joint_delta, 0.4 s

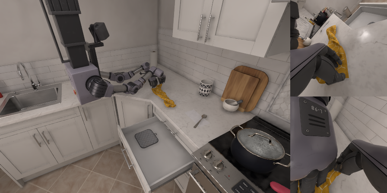R joints 59 -17 49 12 -66 -27, 756 -21 362, 16 12 -98, 78 59 20, 0, tips 14 40 125, 20 48 125, 5 49 127, -11 47 122, -28 48 109. L joints 61 -15 48 28 -96 -78, 665 13 333, 14 -1 -99, 7 100 0, 25, tips 15 -27 125, 22 -67 125, 5 -67 125, -13 -68 122, -33 -69 109. Torso joints 501. Base. Camera -161 -1057 1052, 48 70 -53, 82 -58 -3

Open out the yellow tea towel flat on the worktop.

Rt503524490i499490496m500491496r500500500l500501501 L515496428500553477501t500500500i500500500m500500500r500500500l499499500 B500500500
